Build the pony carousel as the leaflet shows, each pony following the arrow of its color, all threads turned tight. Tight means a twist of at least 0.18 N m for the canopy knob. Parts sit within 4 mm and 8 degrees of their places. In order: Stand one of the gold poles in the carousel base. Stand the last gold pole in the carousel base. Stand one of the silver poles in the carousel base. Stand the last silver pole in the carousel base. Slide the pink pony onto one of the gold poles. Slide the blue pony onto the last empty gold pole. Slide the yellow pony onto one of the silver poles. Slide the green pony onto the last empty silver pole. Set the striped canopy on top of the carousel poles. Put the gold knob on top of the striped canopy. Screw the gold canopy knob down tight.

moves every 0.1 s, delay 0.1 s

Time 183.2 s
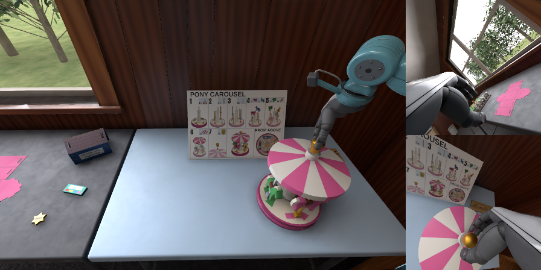C542 R576587338482591463541541582042t515518624i522575626m504575625e623540281 L356598259450576541558565451038t515480625i521426626m504426626e374531174 E478541

R496500500500443500500
R497499499500444500500
R497499498500444500500
R497500497500443500500
R497501497499443500500
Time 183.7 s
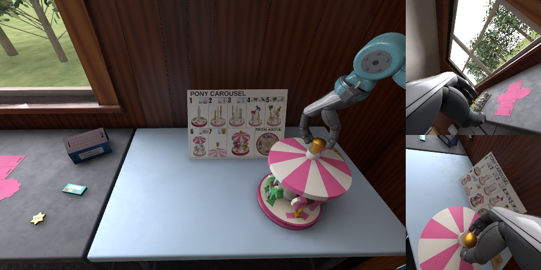C542 R576586338522591466452540578042t515518624i522575626m504575625e623540281 L356597259450576541558565451038t515480625i521426626m504426626e375531174 E478541

R498500496499443500500
R499500496500443500500
R500500496500443500500e496503508
R501500496500443499500e496503509
R502500496500443499500e496503509
